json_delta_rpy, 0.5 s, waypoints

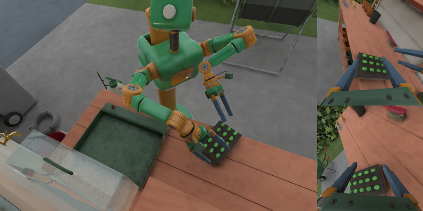R 547 -99 122, 56 45 -69, 3 -85 -53, 80. L 436 36 123, 87 -3 -50, 28 -79 54, 70. Camera 641 -323 775, -52 17 -84, 45 89 -10

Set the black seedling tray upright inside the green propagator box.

{"right": {"position": {"x": -2.2, "y": 18.6, "z": -51.1}, "rotation": {"roll": 0.0, "pitch": 0.0, "yaw": 0.5}}, "left": {"position": {"x": -0.5, "y": 3.7, "z": -54.4}, "rotation": {"roll": 0.1, "pitch": 0.1, "yaw": 0.4}}}
